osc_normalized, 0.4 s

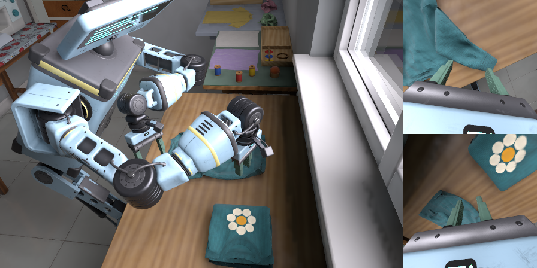R 596 -227 136, 0 8 -100, -52 -85 -7, 32. L 294 -157 78, 21 -17 -96, -62 -78 0, 75. Base. Camera 605 -885 798, -15 76 -63, 99 14 -6

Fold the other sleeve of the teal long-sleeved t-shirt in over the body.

[-0.067, -0.273, 0.002, 0.089, -0.042, 0.340, 0.43, -0.056, -0.207, -0.109, -0.065, -0.064, -0.235, -0.37, 0.000, 0.000, 0.000]
